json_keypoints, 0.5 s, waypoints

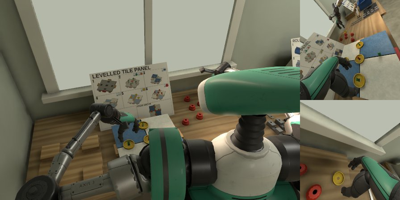R 747 -183 79, 1 0 -100, 96 -27 1, 64, tips 15 7 124, 24 86 126, 7 86 125, -10 40 66, -21 39 59. L 356 316 122, 0 1 -100, -71 71 0, 64, tips 15 -7 124, 23 -86 126, 6 -86 125, -10 -40 66, -21 -39 59. Base. Camera -300 258 798, 80 -5 -60, -6 -100 0
{"right": {"points": [746.3, -183.0, 198.6, 707.0, -171.5, 78.3, 787.9, -193.8, 79.0], "thumb": [15.2, 7.4, 124.3], "index": [24.1, 86.5, 125.6], "middle": [6.6, 86.0, 125.4], "ring": [-9.7, 40.3, 66.1], "little": [-21.0, 38.9, 59.3]}, "left": {"points": [355.3, 314.7, 242.4, 326.0, 345.4, 122.5, 385.4, 285.7, 122.3], "thumb": [14.9, -7.0, 124.4], "index": [23.4, -86.1, 125.6], "middle": [6.3, -86.3, 125.5], "ring": [-10.2, -40.3, 65.7], "little": [-21.1, -38.7, 59.2]}, "base": [0.0, 0.0, 0.000]}

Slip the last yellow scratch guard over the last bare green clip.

{"right": {"points": [752.6, -173.8, 133.1, 713.2, -162.2, 12.7, 794.4, -184.7, 13.4], "thumb": [15.2, 7.2, 124.3], "index": [24.1, 86.7, 125.6], "middle": [6.6, 85.8, 125.4], "ring": [-9.7, 40.4, 65.3], "little": [-20.8, 38.8, 59.4]}, "left": {"points": [355.4, 314.8, 242.3, 325.9, 345.7, 122.4, 385.8, 285.5, 122.2], "thumb": [15.0, -6.6, 124.4], "index": [23.3, -86.0, 125.6], "middle": [6.3, -86.8, 125.5], "ring": [-10.3, -40.3, 65.7], "little": [-21.4, -38.8, 58.8]}, "base": [0.1, 0.1, 0.000]}
